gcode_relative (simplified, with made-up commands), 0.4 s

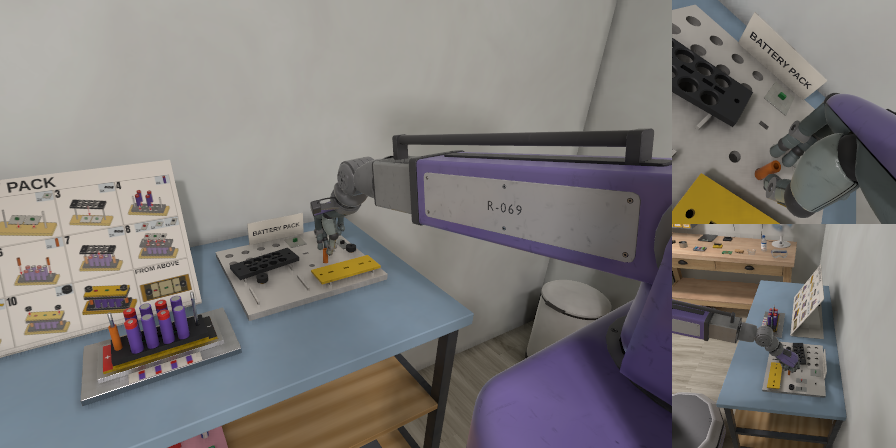R 715 17 875, 0 0 -100, 100 -3 0, 16, tips 15 32 122, 23 63 123, 6 63 123, -8 31 78, -18 32 70. Base. Camera -9 409 1317, 79 -45 -42, -50 -87 0

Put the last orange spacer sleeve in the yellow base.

G91 G1 X0.6 Y0.5 Z-5.6 A0.0 B0.0 C0.0 S16.7
